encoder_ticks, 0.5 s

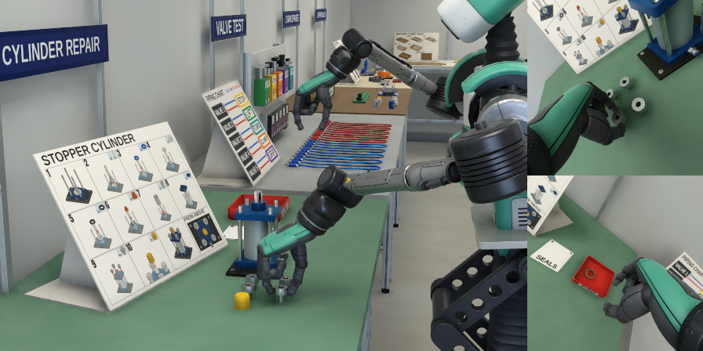R joints 46 74 -18 128 69 -89 42, 444 -291 231, 0 0 -100, 100 -1 0, 22, tips 15 22 124, 15 73 126, 7 44 74, -10 40 66, -21 39 59. L joints 97 86 -114 134 39 -53 66, 413 274 25, 0 0 -100, -100 1 0, 12, tips 15 -28 124, 16 -65 125, 6 -43 74, -10 -40 65, -21 -39 59. Torso joints 269. Base. Camera 178 1563 525, 20 -96 -22, -98 -20 0
2570,2889,1848,3502,2829,1031,2520,22,15,22,124,15,73,126,7,44,74,-10,40,66,-21,39,59,3150,3029,755,3570,2494,1441,2795,12,15,-28,124,16,-65,125,6,-43,74,-10,-40,65,-21,-39,59,269,0,0,2048

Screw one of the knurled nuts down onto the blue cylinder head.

2570,2889,1849,3502,2829,1031,2520,22,15,21,124,15,72,126,6,44,74,-10,41,65,-21,40,58,3150,3029,755,3570,2494,1441,2795,0,16,-39,121,17,-53,122,6,-44,70,-10,-40,62,-20,-39,57,269,0,0,2048
